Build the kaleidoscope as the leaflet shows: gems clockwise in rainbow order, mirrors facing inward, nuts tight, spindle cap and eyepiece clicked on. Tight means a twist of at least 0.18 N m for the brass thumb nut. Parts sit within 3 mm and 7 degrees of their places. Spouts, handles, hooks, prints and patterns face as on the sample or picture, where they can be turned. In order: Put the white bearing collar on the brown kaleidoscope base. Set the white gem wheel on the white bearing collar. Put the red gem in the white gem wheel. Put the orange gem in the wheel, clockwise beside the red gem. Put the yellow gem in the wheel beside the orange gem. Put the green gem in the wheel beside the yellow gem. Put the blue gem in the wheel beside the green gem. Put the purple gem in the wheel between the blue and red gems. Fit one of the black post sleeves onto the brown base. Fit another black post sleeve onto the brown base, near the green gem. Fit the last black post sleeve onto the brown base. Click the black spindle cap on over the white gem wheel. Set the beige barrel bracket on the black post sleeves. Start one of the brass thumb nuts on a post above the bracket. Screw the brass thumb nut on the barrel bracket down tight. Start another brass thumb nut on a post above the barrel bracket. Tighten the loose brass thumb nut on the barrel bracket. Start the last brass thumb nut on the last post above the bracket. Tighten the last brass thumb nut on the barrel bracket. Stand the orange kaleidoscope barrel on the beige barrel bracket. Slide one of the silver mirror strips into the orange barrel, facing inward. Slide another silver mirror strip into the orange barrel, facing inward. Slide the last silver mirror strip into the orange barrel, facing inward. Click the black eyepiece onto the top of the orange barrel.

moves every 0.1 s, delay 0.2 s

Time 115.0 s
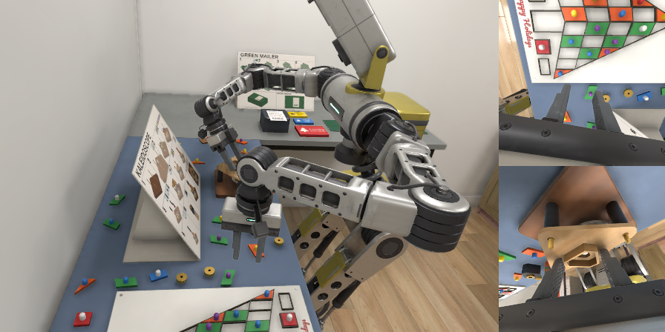C529 R502647512552582477539500592056e512591584 L509632390500600500401500511035e573576359

R499481503500501501500 L482510507500501500503
R495477517502507504500 L468517511500502500500
R491478533504513508500 L458523515500503500500
R487482547507517511500 L453527517500504500500
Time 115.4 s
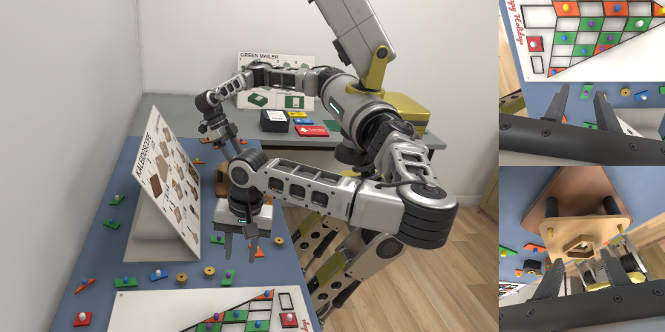C529 R501642513551583477541500591056e513589585 L503635392500600500401500512038e569575360

R485485555509520513500 L452529517500504500500
R484487558510522513500 L455530516500503501500
R484489560511522512500 L460528515500503501500e462510525
R485490561512522510500 L471523510e473508520
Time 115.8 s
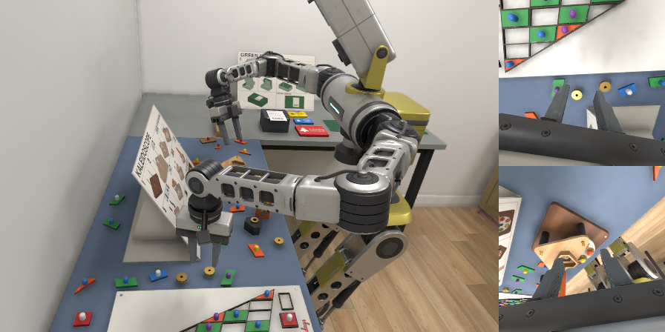C529 R496634534529593476564500577056e526583600 L483647399501600500401501517038e549577368

R485492561513522509500 L483518506500501501500e484507513
R486494558513520508500 L492512503
R488497553513518507500 L496507501
R491501540510514505500
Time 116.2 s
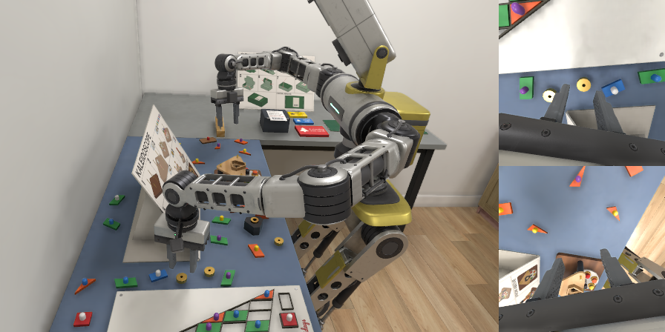C529 R490630561508599487586500551056e542580610 L473656403501600500402501519038e537581376

R495505526507509503500
R497506514504505501500
R499506505
hold
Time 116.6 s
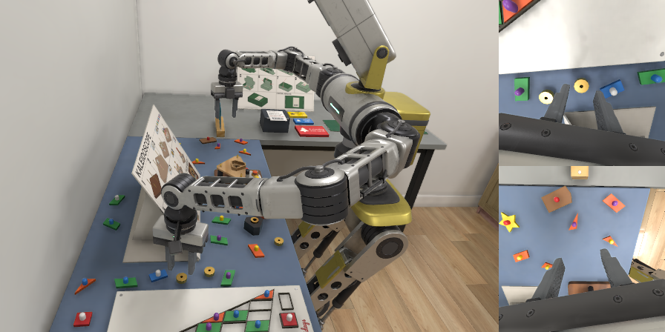C529 R487631576501600499594500535056e549580613 L472658403500600500402500519038e536582377

R500501500
hold
hold
L500508500
L501516499500499500500
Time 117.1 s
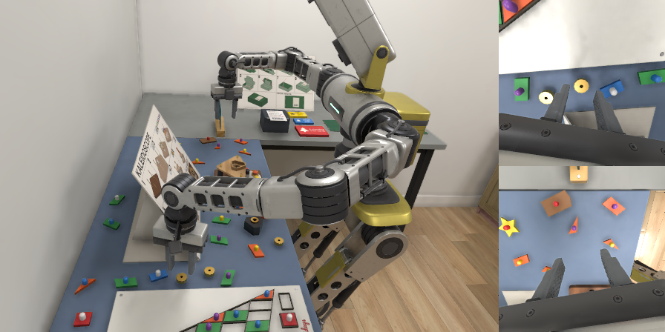C529 R486632577501600500594499534056e549580613 L472658403500600500402500519038e536582377

L501518500
L500516500
L500512500
L500507500
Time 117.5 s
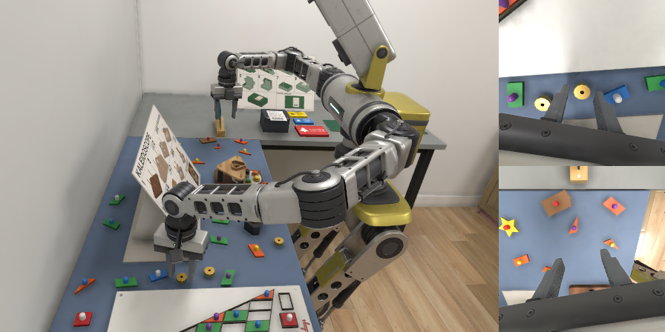C529 R486632577501600500594500534056e549580613 L472664403500600500402500519038e535584378

hold
hold
L500500500500500500481
hold
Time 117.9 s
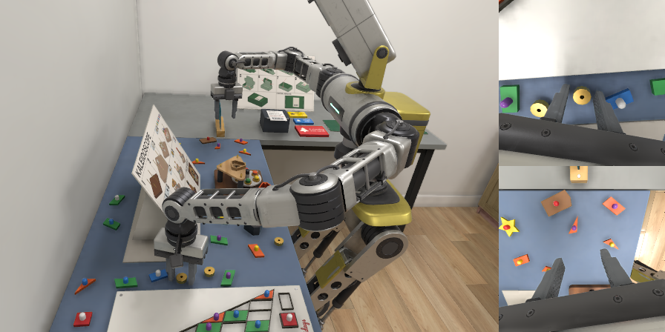C529 R486632577501600500594500534056e549580613 L472666403500600500402500519038e535586378

hold
hold
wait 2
L500490500
L500478501500499500500
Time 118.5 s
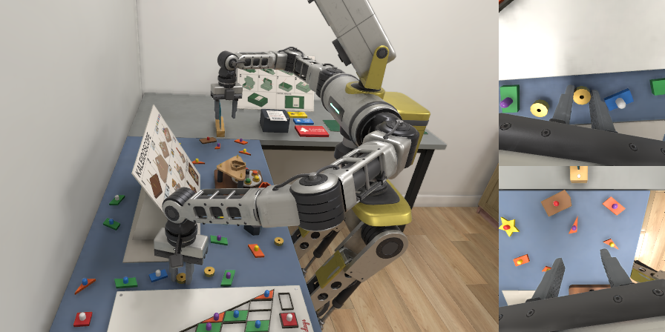C529 R486632577501600500594500534056e549580613 L472666403500600500402500519024e535586378

L501464505500496500500
L504456512500492500500
L509459528500482500500
L514467544500471499500e496480505
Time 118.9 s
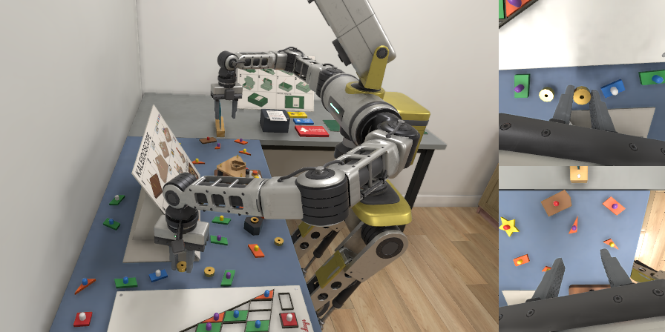C529 R486632577501600500594499534056e549580613 L473655405500600500401500515024e536582377

L518479555500465499500
L519487559500461500500
L520491560501460500500
L519491560501460500500
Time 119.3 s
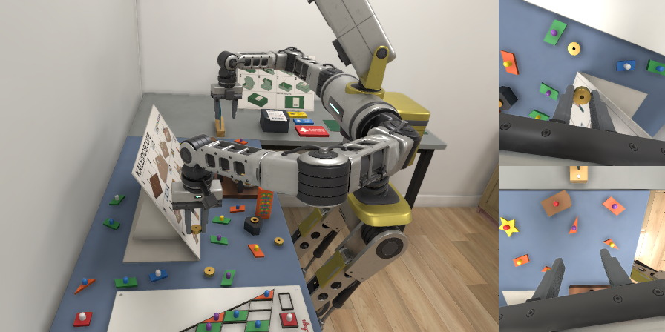C529 R486632577501600500594499534056e549580613 L479643424500600499404500472024e535574379

L519492560500460500500
L520492560500459500500e478489532
L520491560501459500500e479488535
L519491560501459500500e480489539
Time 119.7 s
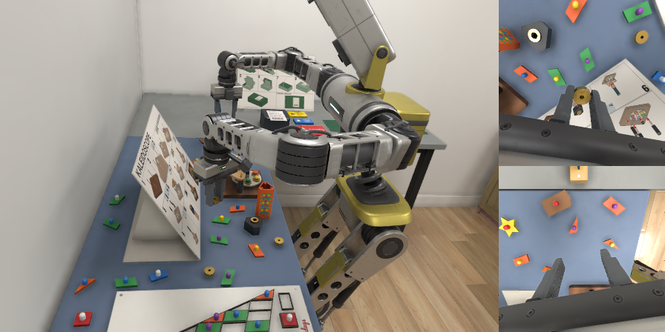C529 R486632577501600500594499534056e549580613 L488639450500600499436499423024e527571388

L520491560501460500500
L519491560500460500500
L519493558500461499500
L517497553501464500500
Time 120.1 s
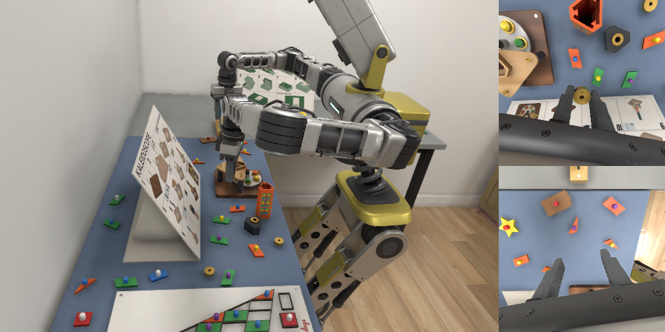C529 R486632577501600500594499534056e549580613 L497635476500600500491500400024e518566406

L513503539501473500500
L508508524501483500500
L503509511501491500500
L501507504
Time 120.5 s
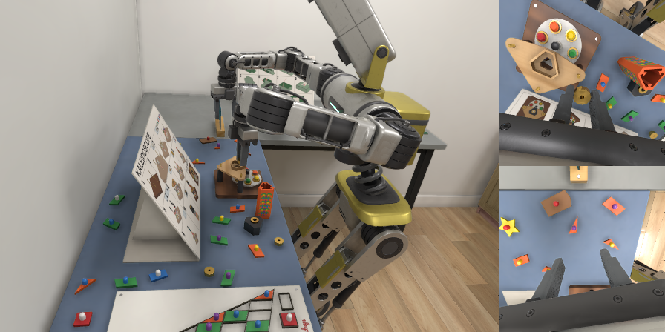C529 R486632577501600500594500534056e549580613 L504635496500600500536500407024e514564425

L500504500
hold
hold
hold
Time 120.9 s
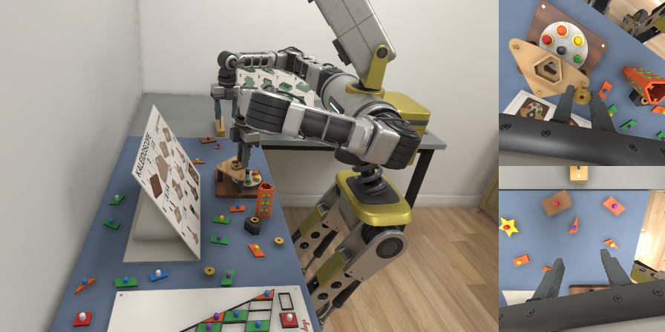C529 R486632577501600500594500534056e549580613 L505637497500600501541501409024e514565428

L500508499
L500516499499500500500
L500517499
L499515499
L500511500
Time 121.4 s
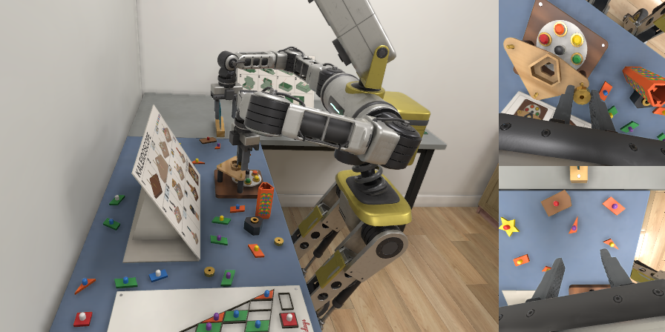C529 R486632577501600500594500534056e549580613 L505641497500600500541500409024e513567428

L500509500
L500507500
L500506500
hold
